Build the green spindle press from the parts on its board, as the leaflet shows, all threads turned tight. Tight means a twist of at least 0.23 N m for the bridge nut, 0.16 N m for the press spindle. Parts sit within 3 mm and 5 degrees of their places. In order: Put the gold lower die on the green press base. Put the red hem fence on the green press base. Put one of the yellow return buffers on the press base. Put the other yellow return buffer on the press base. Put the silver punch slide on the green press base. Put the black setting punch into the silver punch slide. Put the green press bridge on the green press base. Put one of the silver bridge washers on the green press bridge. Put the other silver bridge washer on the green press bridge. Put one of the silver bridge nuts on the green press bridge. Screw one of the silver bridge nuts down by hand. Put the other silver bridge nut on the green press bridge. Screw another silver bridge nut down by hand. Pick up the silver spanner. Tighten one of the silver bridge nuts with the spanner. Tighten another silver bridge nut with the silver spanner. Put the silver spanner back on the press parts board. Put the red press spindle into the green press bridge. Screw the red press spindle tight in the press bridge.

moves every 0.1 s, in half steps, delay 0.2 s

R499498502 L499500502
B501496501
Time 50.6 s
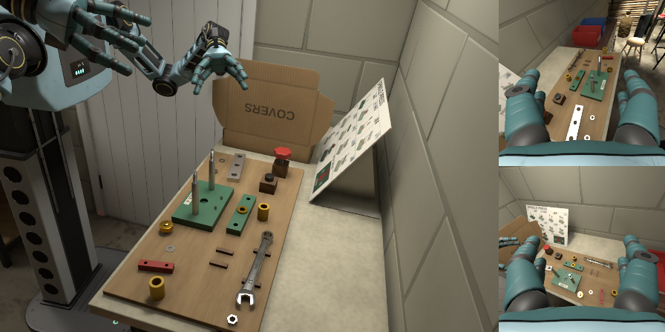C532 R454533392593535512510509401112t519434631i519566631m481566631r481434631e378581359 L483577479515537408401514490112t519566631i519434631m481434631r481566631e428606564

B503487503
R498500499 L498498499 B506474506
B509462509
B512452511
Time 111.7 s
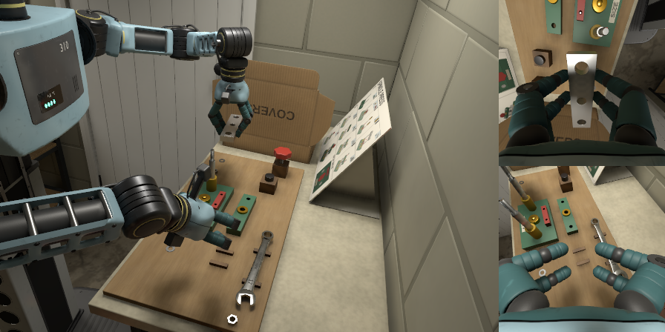C532 R489612378543564564583500445030t519477609i519523609m481523609r481477609e403561301 L491599457501600500401501516030t519523630i519477630m481477631r481523631e452563522

L442512370499512502500
L443526374498512501500
L452534393498510501500
L461536419498508501500
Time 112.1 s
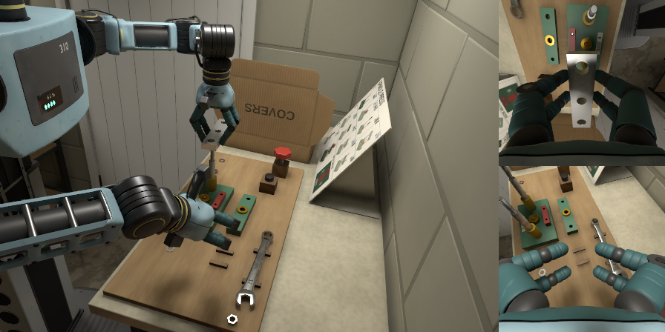C532 R489612378543564564583500445030t519477609i519523609m481523609r481477609e403562301 L482596436500600500403500523030t519523630i519477630m481477631r481523631e459555510

L475526451
hold
hold
hold
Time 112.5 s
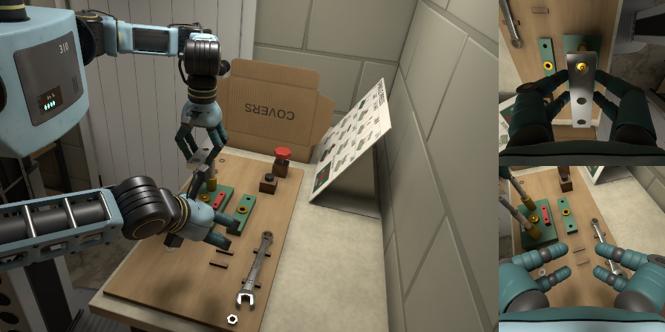C532 R489612378543564564583500445030t519477609i519523609m481523609r481477609e403562301 L477601424499600500404499527030t519523630i519477630m481477631r481523631e463557499

hold
hold
L496502501501500498500
L494504502
L495508503
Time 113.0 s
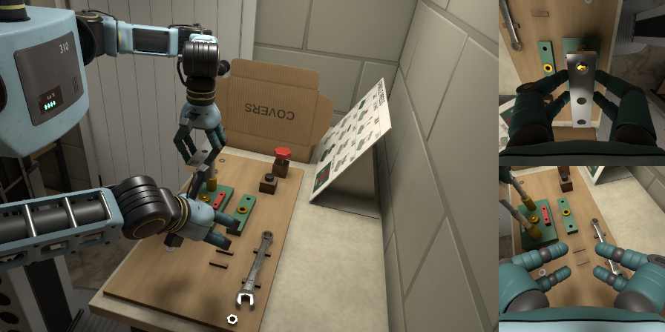C532 R489612378543564564583500445030t519477609i519523609m481523609r481477609e403562301 L477602423499600499404500527030t519523630i519477630m481477631r481523631e463557498

L495510503502500499500
L497510503
L497510503
L499510502
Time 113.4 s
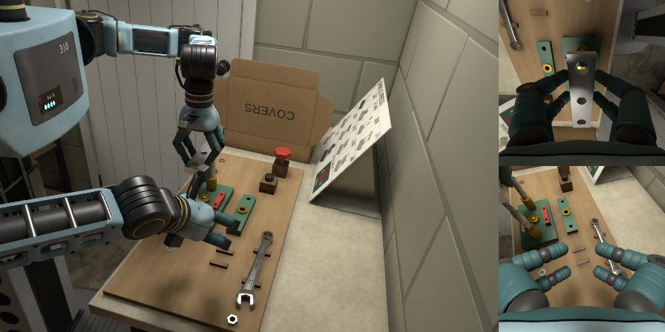C532 R489612378543564564583500445030t519477609i519523609m481523609r481477609e403562301 L476603423500600500404500527030t519523630i519477630m481477631r481523631e463557498

L497512503
L497516503
L497520503
L499524502
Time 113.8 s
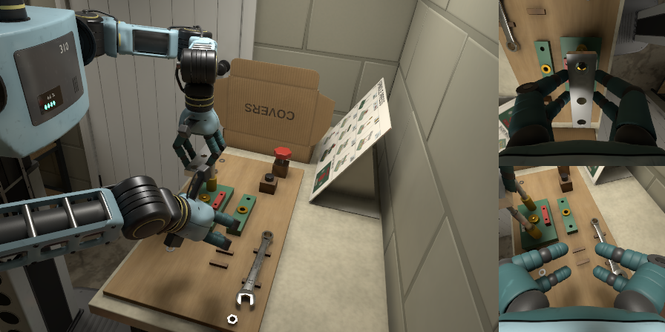C532 R489612378543564564583500445030t519477609i519523609m481523609r481477609e403562301 L476605423500600501404500527030t519523630i519477630m481477631r481523631e463558498

L499526502
L499520502
hold
hold
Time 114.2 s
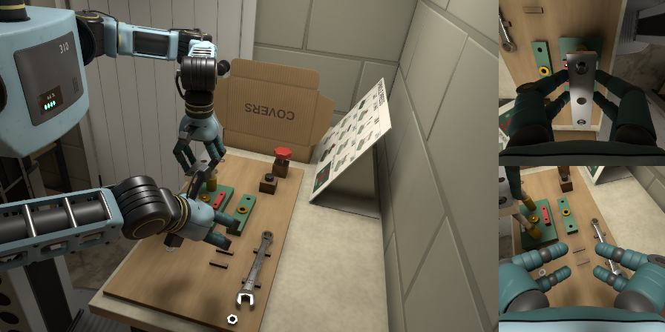C532 R489612378543564564583500445030t519477609i519523609m481523609r481477609e403562301 L476609423500600501404500527030t519523630i519477630m481477631r481523631e462560498

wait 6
L499500504
L499504504
L499508504
L499512504
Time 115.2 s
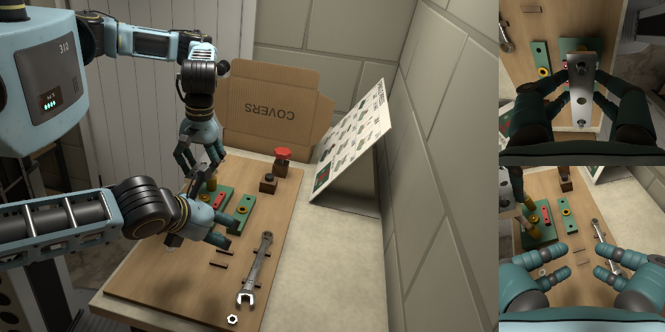C532 R489612378543564564583500445030t519477609i519523609m481523609r481477609e403562301 L476610423500600501404500527030t519523630i519477630m481477631r481523631e462561498

L499512502
L499512502
L497508503
hold
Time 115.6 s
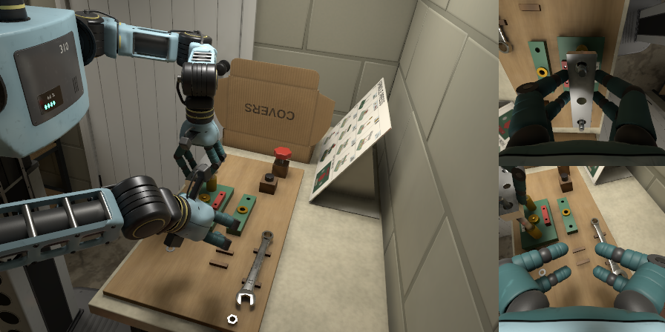C532 R489612378543564564583500445030t519477609i519523609m481523609r481477609e403562301 L476612424500600501404500527030t519523630i519477630m481477631r481523631e462561499

hold
hold
hold
L499508502
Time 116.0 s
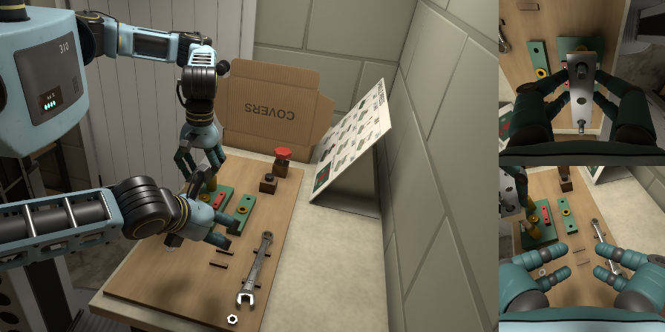C532 R489612378543564564583500445030t519477609i519523609m481523609r481477609e403562301 L476614424500600501404500527030t519523630i519477630m481477631r481523630e462562499

L499520502
L499538502
L498548501
L498548501
L499542502
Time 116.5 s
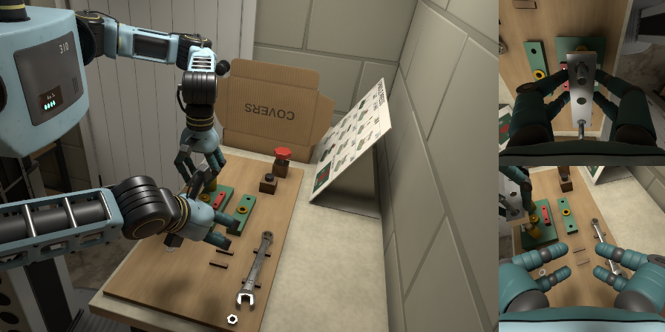C532 R489612378543564564583500445030t519477609i519523609m481523609r481477609e403562301 L476617424500600501404500527030t519523630i519477630m481477631r481523631e462563499

L499530502
L499520502
L499512502
hold
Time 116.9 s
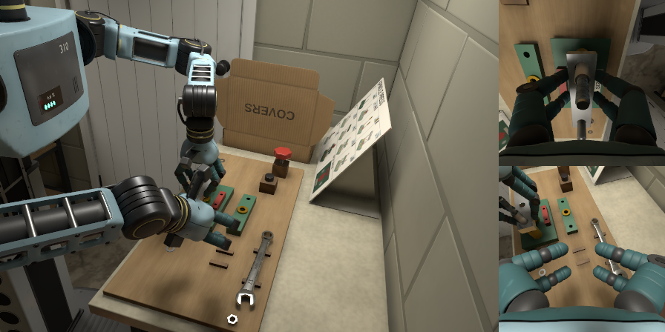C532 R489612378543564564583500445030t519477609i519523609m481523609r481477609e403562301 L476624424500600501404500527030t519523630i519477630m481477631r481523631e461566498

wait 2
Lt500490497i500516495m500517494r500484495
Lt500501500i500501500m500501500r500501500
Lt500502500i500498500m500498500r500502500
Lt500504500i500496500m500496500r500504500
Lm500496500
hold
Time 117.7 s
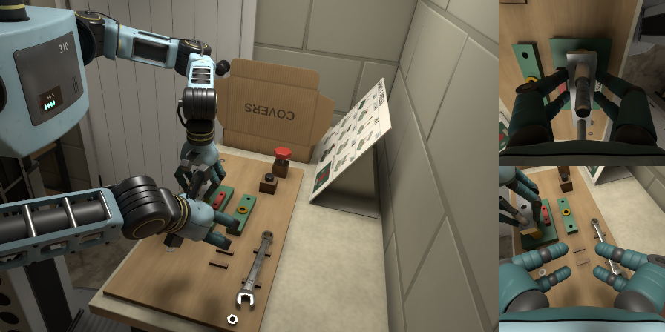C532 R489612378543564564583500445030t519477609i519523609m481523609r481477609e403562301 L476625424500600501404500527033t519525630i519475631m481475631r481525631e461567498

Lt500502500i500498500m500498500r500502500
hold
Lm500499500
Lm500499500r500501500
hold
Lt500501500
L497490503t500501500
L497478503t500501500
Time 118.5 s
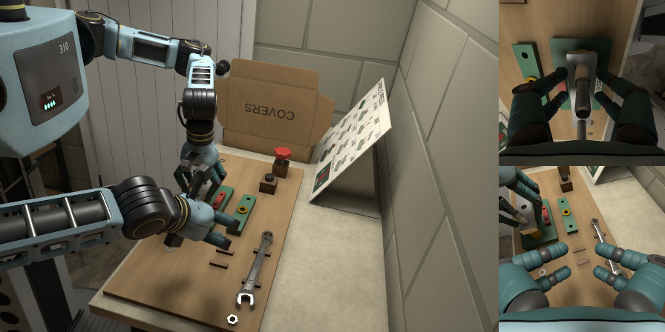C532 R489612378543564564583500445030t519477609i519523609m481523609r481477609e403562301 L476625424500600501404500527041t519529630i519471631m481471631r481529631e461567498

L497452503t500500501
L499424502
L506398507498492501500
L521384517496476501500
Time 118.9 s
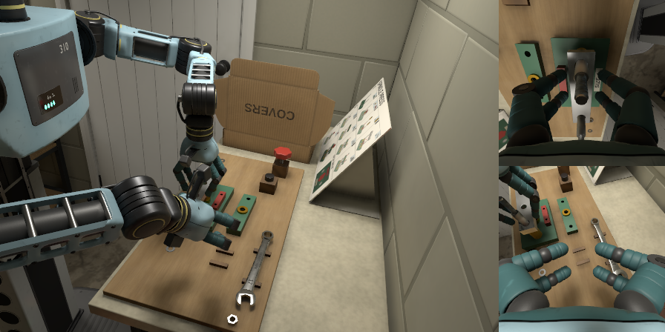C532 R489612378543564564583500445030t519477609i519523609m481523609r481477609e403562301 L476621424500600501404500527042t519529631i519471631m481471631r481529631e461566499

L550384533492448502500i500499501
L582392553488416501500
L607424569483390498500
L620468581480374495500
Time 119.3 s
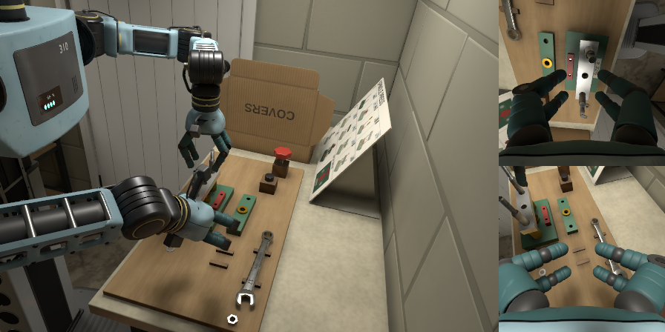C532 R489612378543564564583500445030t519477609i519523609m481523609r481477609e403562301 L480604426500600498401500512042t519529631i519471631m481471631r481529631e462559500

L625518583479368491500
L627558585482366488500
L629584584484364486500
L629598582487364483500
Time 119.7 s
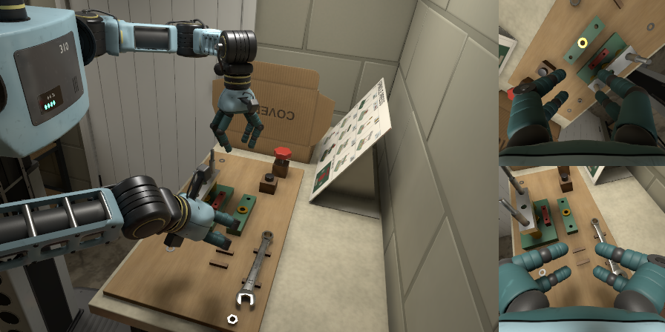C532 R489612378543564564583500445030t519477609i519523609m481523609r481477609e403562301 L499599437506599489414500448043t519529631i519470631m481471631r481529631e460557509

L614600574491378482500
L592592559495402483500
L560570542498434486500
L533544524499462490500
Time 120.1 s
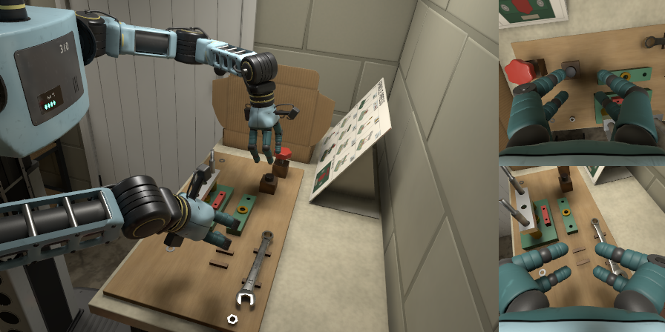C532 R489612378543564564583500445030t519477609i519523609m481523609r481477609e403562301 L519613450520598492468499405043t519529631i519470631m481471631r481529631e458562512

hold
hold
hold
hold
